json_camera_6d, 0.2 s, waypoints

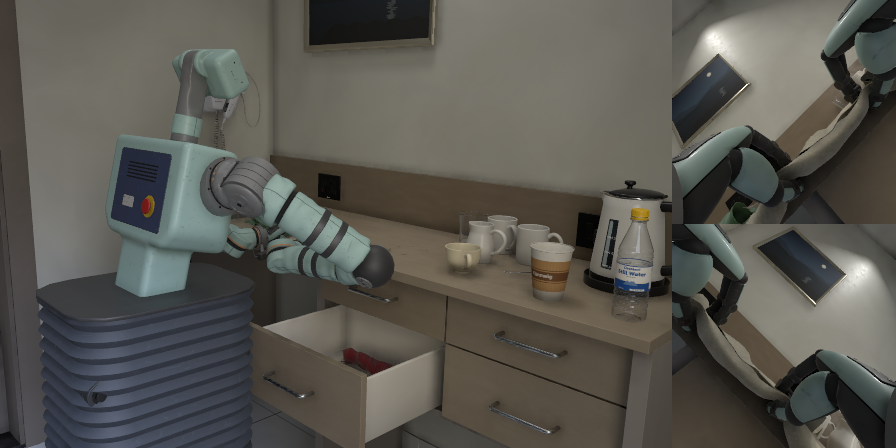R -13 75 1715, 49 47 73, 40 -87 29, 3, tips 12 30 105, 18 45 106, 4 46 106. L -100 55 1805, 64 51 57, -50 85 -19, 8, tips 13 -25 104, 18 -48 105, 3 -44 106. Base. Camera 1259, 2 -98 -20
{"right": {"position": [-0.013, 0.075, 1.715], "rotation": [-0.771, -0.150, 0.619, 0.402, -0.869, 0.290], "gripper": 0.003, "thumb": [0.012, 0.030, 0.105], "index": [0.018, 0.045, 0.106], "middle": [0.004, 0.046, 0.106]}, "left": {"position": [-0.100, 0.055, 1.805], "rotation": [0.580, 0.163, -0.798, -0.499, 0.846, -0.190], "gripper": 0.008, "thumb": [0.013, -0.025, 0.104], "index": [0.018, -0.048, 0.105], "middle": [0.003, -0.044, 0.106]}, "base": [0.000, 0.000, 0.000]}

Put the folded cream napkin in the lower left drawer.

{"right": {"position": [-0.014, 0.075, 1.714], "rotation": [-0.771, -0.150, 0.619, 0.402, -0.868, 0.290], "gripper": 0.000, "thumb": [0.013, 0.036, 0.105], "index": [0.018, 0.039, 0.105], "middle": [0.004, 0.039, 0.105]}, "left": {"position": [-0.102, 0.055, 1.805], "rotation": [0.580, 0.163, -0.798, -0.499, 0.845, -0.190], "gripper": 0.000, "thumb": [0.013, -0.030, 0.104], "index": [0.018, -0.043, 0.105], "middle": [0.003, -0.039, 0.105]}, "base": [0.000, 0.000, 0.000]}
